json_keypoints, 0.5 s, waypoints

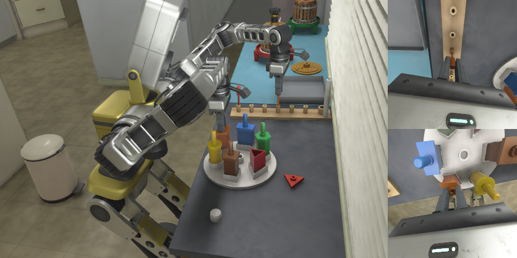R 263 59 118, 1 0 -100, 10 -100 0, 17. L 394 343 111, 0 0 -100, -4 -100 0, 13. Base. Camera 586 -871 765, -34 76 -55, 93 35 -10
{"right": {"points": [261.7, 59.4, 237.8, 261.1, 77.4, 117.8, 264.7, 41.0, 117.9]}, "left": {"points": [393.5, 343.1, 230.8, 393.3, 327.0, 110.7, 394.7, 359.8, 110.8]}, "base": [0.0, 0.0, 0.000]}

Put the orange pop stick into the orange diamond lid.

{"right": {"points": [262.6, 59.2, 221.8, 262.3, 73.2, 101.8, 265.2, 44.4, 101.9]}, "left": {"points": [394.2, 345.0, 230.6, 393.6, 329.6, 110.7, 394.8, 359.1, 110.5]}, "base": [0.1, 0.1, 0.000]}
